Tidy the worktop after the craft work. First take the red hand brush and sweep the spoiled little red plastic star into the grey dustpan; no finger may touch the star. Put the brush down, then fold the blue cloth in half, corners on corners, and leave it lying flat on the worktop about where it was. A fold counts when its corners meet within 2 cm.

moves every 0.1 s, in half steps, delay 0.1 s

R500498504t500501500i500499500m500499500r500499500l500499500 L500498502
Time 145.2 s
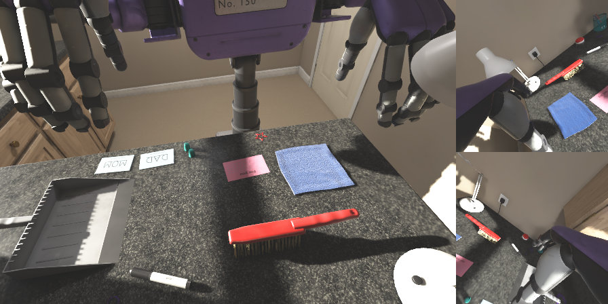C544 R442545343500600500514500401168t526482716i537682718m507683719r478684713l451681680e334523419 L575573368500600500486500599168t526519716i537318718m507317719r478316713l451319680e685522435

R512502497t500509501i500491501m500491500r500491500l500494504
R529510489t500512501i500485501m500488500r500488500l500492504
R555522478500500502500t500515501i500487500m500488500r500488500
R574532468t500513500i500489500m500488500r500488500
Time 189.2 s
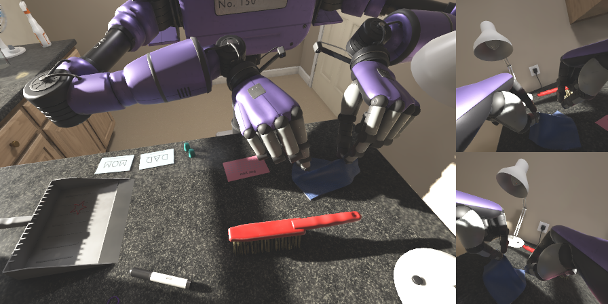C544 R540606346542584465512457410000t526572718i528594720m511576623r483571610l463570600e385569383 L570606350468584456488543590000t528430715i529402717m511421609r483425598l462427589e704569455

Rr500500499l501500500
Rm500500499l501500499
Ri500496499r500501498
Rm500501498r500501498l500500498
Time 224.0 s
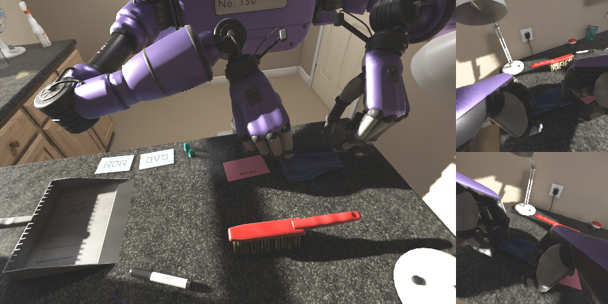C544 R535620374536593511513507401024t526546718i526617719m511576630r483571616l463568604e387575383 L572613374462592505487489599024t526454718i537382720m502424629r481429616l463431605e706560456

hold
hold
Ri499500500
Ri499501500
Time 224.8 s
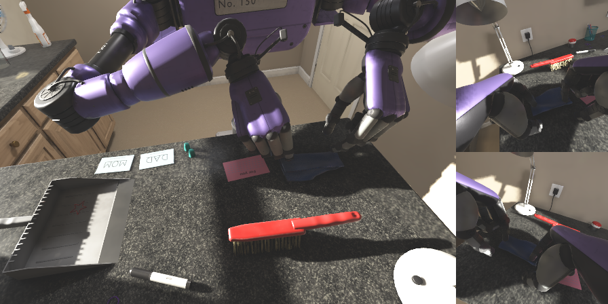C544 R535620374536593511513507401024t526546718i526617719m511576630r483571616l463568604e387575383 L572613374462592505487489599024t526454718i537382720m502424629r481429616l463431605e706560456

hold
Ri500501500
hold
hold
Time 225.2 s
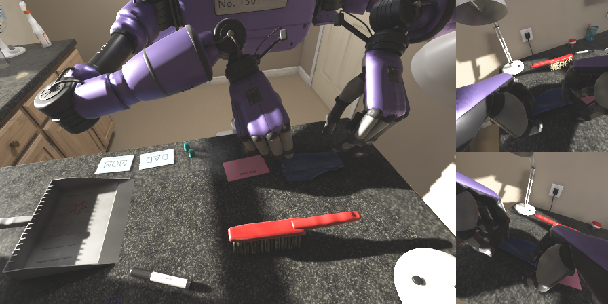C544 R535620374536593511513507401024t526546718i526617719m511576630r483571616l463568604e387575383 L572613374462592505487489599024t526454718i537382720m502424629r481429616l463431605e706560456

hold
hold
hold
hold
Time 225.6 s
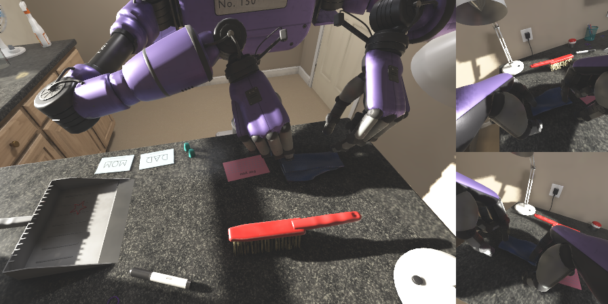C544 R535620374536593511513507401025t526546718i526618719m511576630r483571616l463568604e387575383 L572613374462592505487489599024t526454718i537382720m502424629r481429616l463431605e706560456

hold
hold
Ri500500501
hold
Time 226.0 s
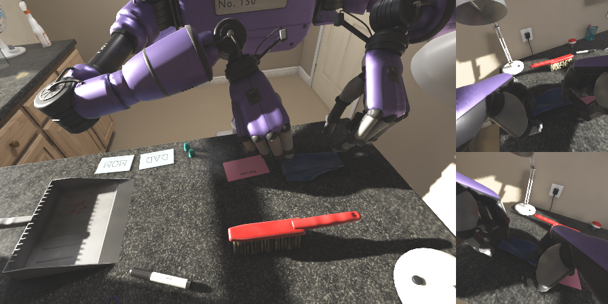C544 R535620374536593511513507401025t526546718i526618719m511576630r483571616l463568604e387575383 L572613374462592505487489599024t526454718i537382720m502424629r481429616l463431605e706560456

hold
hold
hold
Ri499500499
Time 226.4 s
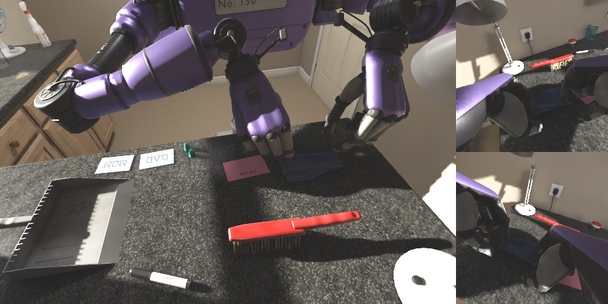C544 R535620374536593511513507401025t526546718i527618720m511576630r483571616l463568604e387575383 L572613374462592505487489599024t526454718i537382720m502424629r481429616l463431605e706560456

hold
hold
hold
L501512508
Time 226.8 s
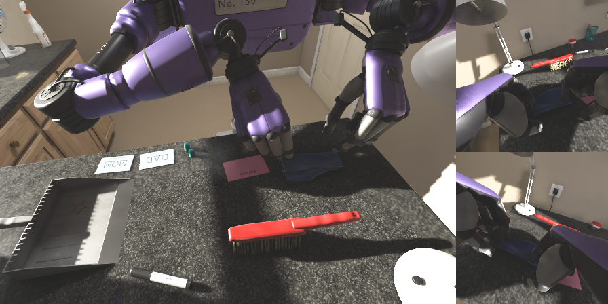C544 R535620374536593511513507401024t526546718i526617719m511576631r483571616l463568604e387575383 L572613374462592505487489599024t526454718i537382720m502424629r481429616l463431605e706560456

L503526512
L503532510
L504528502
L502516500i498500500m501500501
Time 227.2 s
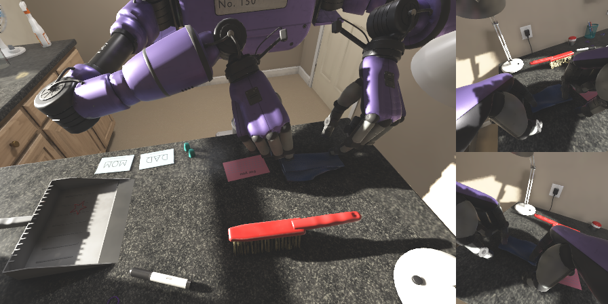C544 R535620374536593511513507401024t526546718i526617719m511576631r483571616l463568604e387576383 L572619375462592505487489599024t526454718i537382720m502424629r481429616l463431605e707562458

L500504502i496500500m502500501
Li494500500m503499501r501500500
Li494501499
Li494502499m502499501
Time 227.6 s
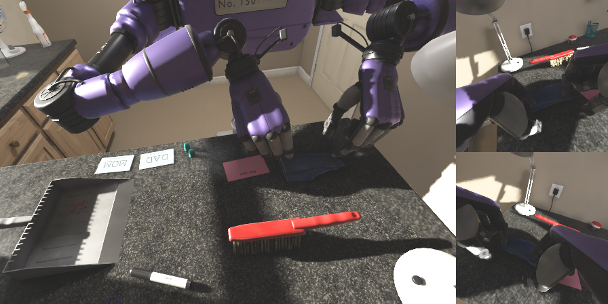C544 R535620374536593511513507401024t526546718i526617719m511576631r483571616l463568604e387575383 L572620375462592505487489599025t526454718i533381720m505425629r482429616l463431605e707563459

R502500502 Li494503499m502499501
R502502502i500501501 L498500502i494503500
L498502502i494504500m501499501
R500502504 L500502504i494504499
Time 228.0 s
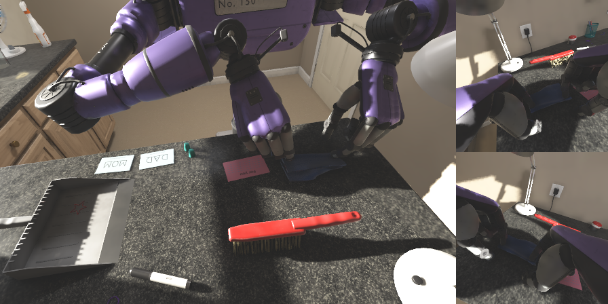C544 R536620374536593511513507401025t526546718i527618720m511576630r483571616l463568604e388576383 L572620375462592505487490599025t526454718i527381720m508425628r482429616l463431604e707563458

R499502508 L498502516i495504499
R501502512i499500500 L495502528m500498502
R498502516 L492502533i496505499m500498502
R498502518i499500499 L492500535m501498502
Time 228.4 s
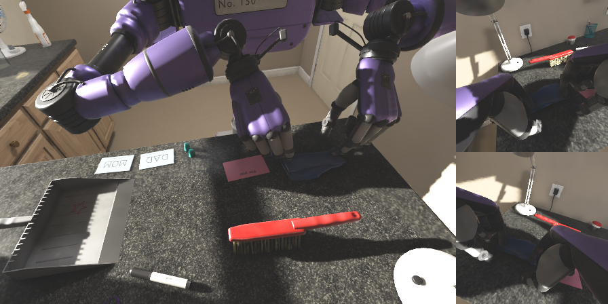C544 R536620375536593511513506401025t526546718i527618720m511576630r483571616l463568604e388576383 L571620378462592504487490599024t526454718i525381720m510426628r482429616l463431604e707564459

R498502518 L492500533
R498502518 L492500533i496505499
R498500516i499500500 L490500533
R498500516 L490498531
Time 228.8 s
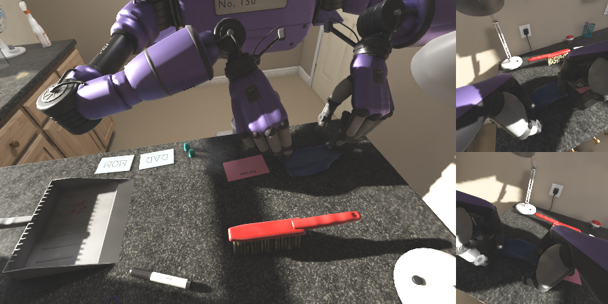C544 R535620378536593510513506401024t526546718i527617719m511576631r483571616l463568604e388577383 L570620385462592504487490599024t526454718i526384719m511425629r482429616l463431604e708564460

L494500519m500499501
L497500508
Li496502499
Li496501499
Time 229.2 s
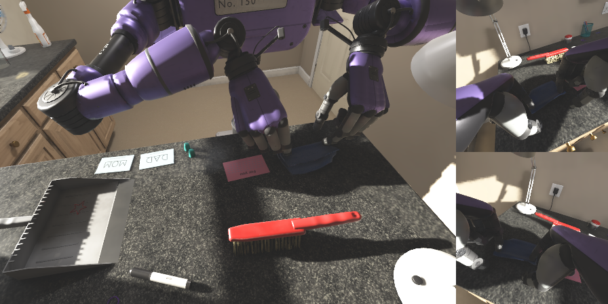C544 R535620379536593510512506401024t526546718i526617719m511576631r483571616l463568604e388577383 L569620388462592504487490599023t526454718i526384719m511424629r482429616l463431604e708564460

R499500506 L498498504
R493502511i499501501 L491498509i496500500
R486502518 L484500514
R479504522 L480498518i496500500
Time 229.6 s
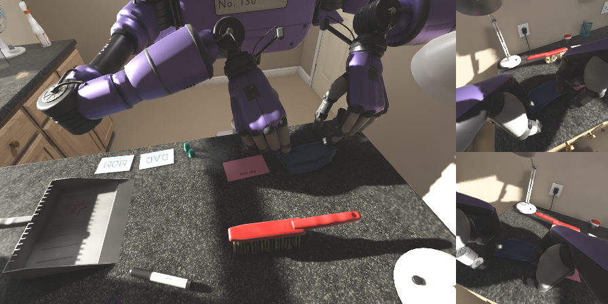C544 R534620380536593511513506401024t526546718i526618720m511576630r483571616l463568604e388577383 L568620389462592505487489599024t526454718i526383720m511424630r482429616l463431604e707564459

R479506524i499500500 L480496516
R483506524 L480496516
R483506524 L480496516i497501499
R481506524i499500499 L480496516
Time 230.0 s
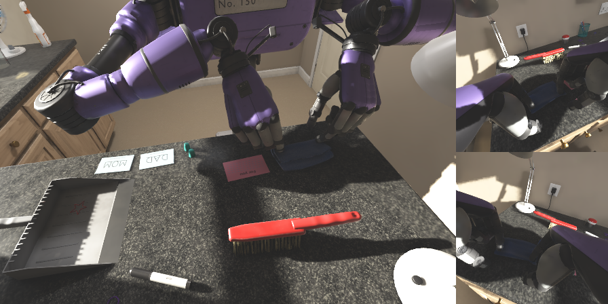C544 R530620384537593510512505401025t526546718i526618720m511576630r483571616l463568604e385578385 L564619392462592505487490599024t526454718i526383720m511424630r482429616l463431604e705565456

R481508522 L482496514
L489498509i499500500
R497506508 Li500499500
hold
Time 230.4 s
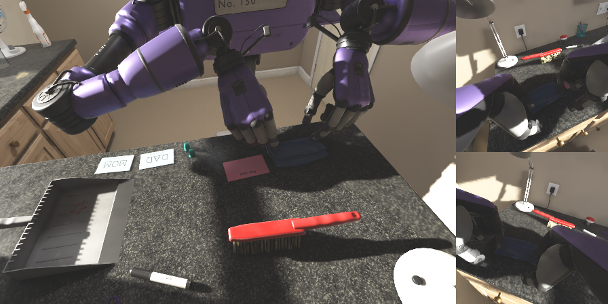C544 R527621387537592509512505401024t526546718i526617719m511576631r483571616l463568604e382579386 L561619394462592505487490599024t526454718i526383720m511424630r482429616l463431604e703565452

hold
R504488496506498501500i499502501 L493486489502500502500
R510474485510498501500 L487476474504500502500
R515480472 L484484464504500500500
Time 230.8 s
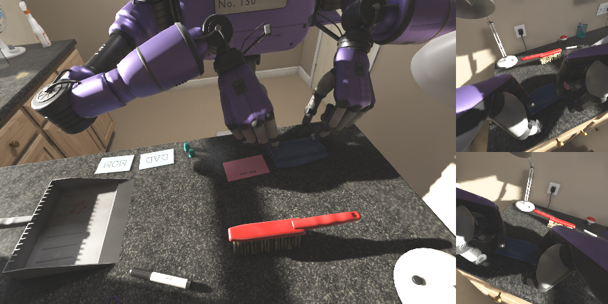C544 R528619386536592512513507401025t526546718i526618719m511576631r483571616l463568604e382578386 L561617392461592505487489598025t526454718i526382720m511424630r482429616l463431604e702565452

R518494468i500499500 L482498466
R514500482 L486504480
hold
hold
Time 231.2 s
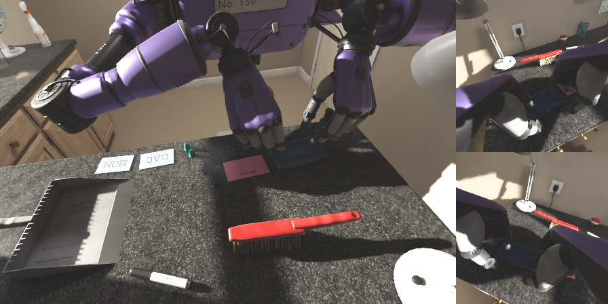C544 R531618381535592515514511402025t526546718i526618720m511576630r483571616l463568604e384576385 L558617386461592508487486598025t526454718i526382720m511424630r482429616l463431604e698565447

Li501500500m499500500
Ri501500500m499500500
R500506496 L500506498
R503508492 L501510494m499500500
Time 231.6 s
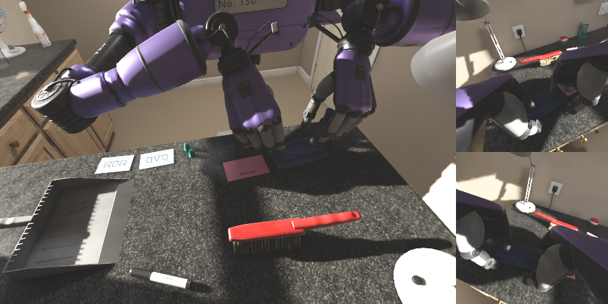C544 R531618381536592514513510401025t526546718i527618720m511576630r483571616l463568604e384576385 L558617386461592507487487598025t526454718i527382720m510424630r482429616l463431604e699565447

R503506490 L501508490
R503502490e498500502 L503502488
R503500490 L503500488
R503498492i499500500 L503500490
